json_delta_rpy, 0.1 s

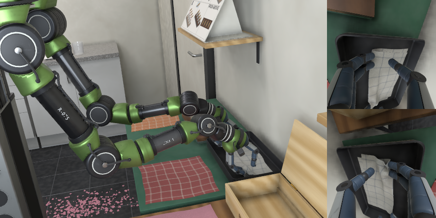R 703 -108 44, 35 0 -94, -94 1 -35, 30, tips 0 -25 145, 12 23 147, -12 23 146. L 705 101 44, 35 0 -94, 94 2 35, 30, tips 0 24 146, 12 -23 146, -12 -23 147. Base. Camera 308 -1084 695, 12 92 -37, 98 -17 -10

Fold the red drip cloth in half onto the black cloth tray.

{"right": {"position": {"x": -2.0, "y": -0.3, "z": 5.4}, "rotation": {"roll": -0.1, "pitch": 0.6, "yaw": 0.0}}, "left": {"position": {"x": -2.4, "y": -0.1, "z": 6.1}, "rotation": {"roll": 0.0, "pitch": 0.7, "yaw": -0.2}}}
